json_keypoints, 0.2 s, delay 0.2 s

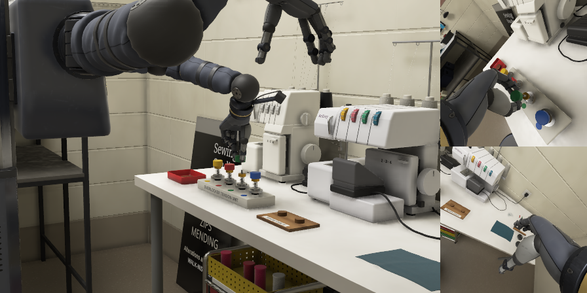R 380 -362 1138, 0 0 -100, 100 0 0, 96, tips 15 -12 123, 21 106 124, 4 106 125, -13 107 122, -28 104 102. L 557 175 866, 0 0 -100, -22 -98 0, 21, tips 15 -27 124, 24 -64 125, 6 -63 125, -10 -42 56, -22 -42 51. Base. Camera -169 -1252 1134, 42 90 -15, 91 -42 1
{"right": {"points": [380.1, -362.4, 1257.9, 322.0, -362.4, 1137.9, 438.0, -362.6, 1137.8], "thumb": [14.9, -12.0, 123.1], "index": [21.1, 105.7, 124.2], "middle": [3.9, 106.3, 125.3], "ring": [-12.5, 106.7, 121.6], "little": [-28.1, 104.4, 102.2]}, "left": {"points": [557.1, 175.6, 986.1, 552.5, 155.0, 866.2, 561.6, 195.4, 866.0], "thumb": [15.4, -26.9, 124.0], "index": [24.1, -63.5, 125.3], "middle": [5.5, -63.0, 124.9], "ring": [-9.9, -42.1, 56.0], "little": [-22.0, -42.0, 50.6]}, "base": [0.0, 0.0, 0.000]}

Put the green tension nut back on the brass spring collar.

{"right": {"points": [380.3, -362.3, 1258.0, 322.2, -362.4, 1138.0, 438.2, -362.5, 1138.0]}, "left": {"points": [564.8, 178.8, 969.3, 563.0, 165.3, 849.4, 566.3, 191.8, 849.3], "thumb": [16.3, -43.3, 119.9], "index": [22.4, -54.8, 122.4], "middle": [5.4, -55.7, 122.0], "ring": [-10.4, -41.5, 56.7], "little": [-21.6, -42.0, 50.5]}, "base": [0.1, 0.0, 0.000]}
